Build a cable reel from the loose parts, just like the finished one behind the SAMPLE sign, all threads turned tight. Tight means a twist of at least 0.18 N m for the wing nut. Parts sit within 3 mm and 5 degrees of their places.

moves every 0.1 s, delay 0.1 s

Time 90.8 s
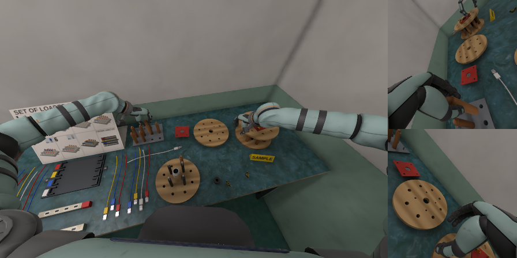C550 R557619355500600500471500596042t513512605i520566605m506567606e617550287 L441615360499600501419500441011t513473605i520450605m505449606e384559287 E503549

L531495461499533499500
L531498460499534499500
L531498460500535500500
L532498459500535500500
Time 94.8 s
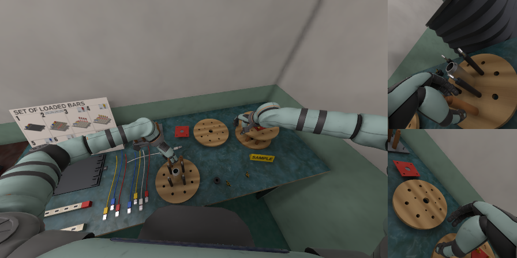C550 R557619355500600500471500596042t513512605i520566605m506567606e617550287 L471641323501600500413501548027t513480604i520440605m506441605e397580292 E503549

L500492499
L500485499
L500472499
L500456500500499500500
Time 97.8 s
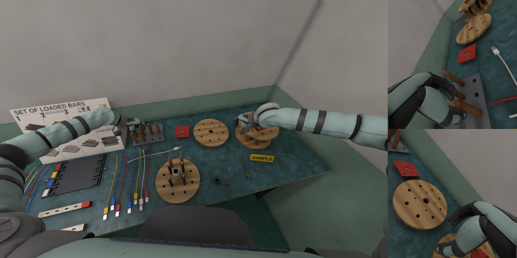C550 R557619355500600500471500596042t513512605i520566605m506567606e617550287 L426637364500600500431500428027t513480604i520441605m506441605e384569284 E503549

L500507499
L501501499
L501499499
hold
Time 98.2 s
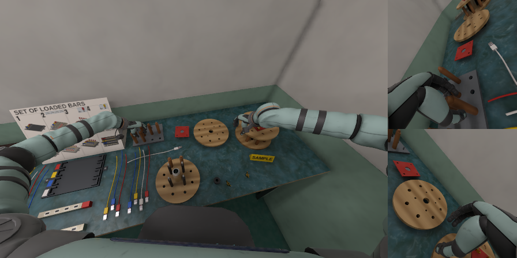C550 R557619355500600500471500596042t513512605i520566605m506567606e617550287 L426641364500600500431500428027t513480604i520441605m506441605e385571284 E503549

Lt500498500i500502500m500503500
Lt500496500i500504500m500505500
Lm500505500
Lt500496500i500504500m500505500
Lt500497500i500504500m500506500
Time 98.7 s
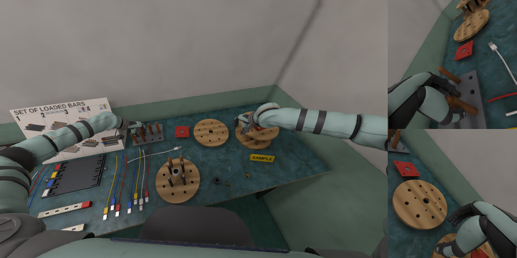C550 R557619355500600500471500596042t513512605i520566605m506567606e617550287 L426641364500600500431500428021t513478604i520444605m506444605e385572284 E503549

Lt500497500i500504500
Lt500497500i500504500m500506499
Lt500501500i500504500m500500499
Li500504500
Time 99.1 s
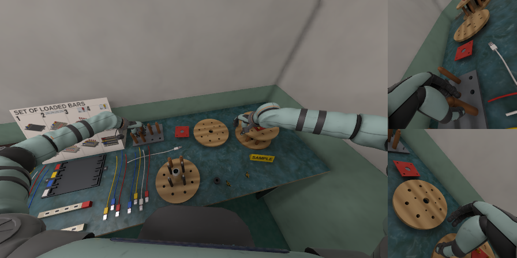C550 R557619355500600500471500596042t513512605i520566605m506567606e617550287 L426641364500600500431500428014t513475604i520448605m506449606e385572284 E503549

Li500504500
Li499505500
Li499505500
Lt500496500i499501500m499501500
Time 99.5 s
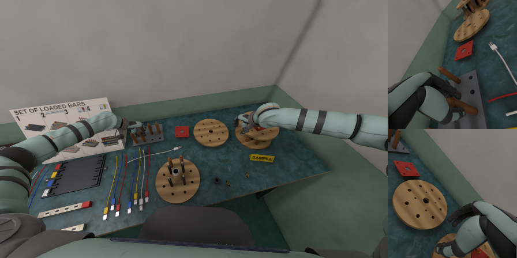C550 R557619355500600500471500596042t513512605i520566605m506567606e617550287 L426641364500600500431500428014t513477604i521451605m506448605e385572284 E503549

Lt500493499i499500499m499502500
L500497499t500495499
L500490499t500496499i500501499m500502499
L501480499t500496499i500502499m500503498
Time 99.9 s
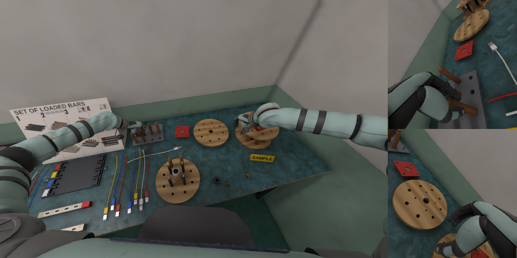C550 R557619355500600500471500596042t513512605i520566605m506567606e617550287 L426641364500600500431500428012t513475604i519453605m505448605e385571284 E503549

L501464498i500503499m500504498
L501450498t500494498
L505443496t500493498i499503499m500505498
L511443492t500492498e492466499
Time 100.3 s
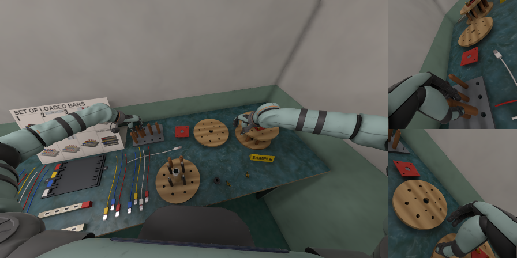C550 R557619355500600500471500596042t513512605i520566605m506567606e617550287 L426627364500600500431500428010t513475604i520454604m505449605e382563283 E503549

L524456483500500500500m500506498
L537472475
L546486469
L552495465
